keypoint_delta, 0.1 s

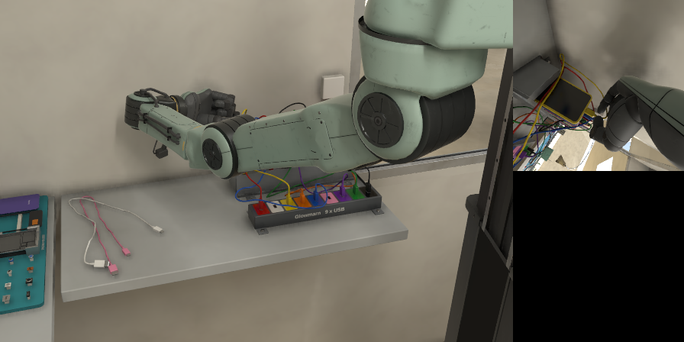R -39 574 1339, 98 21 -2, 0 7 100, 0, tips 23 43 128, 24 71 129, 8 52 84, -14 50 75. Camera 1612, 0 47 88, 100 1 0

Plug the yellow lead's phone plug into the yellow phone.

R500497500500499481500502520t500487502i499512501m500500503r501499505
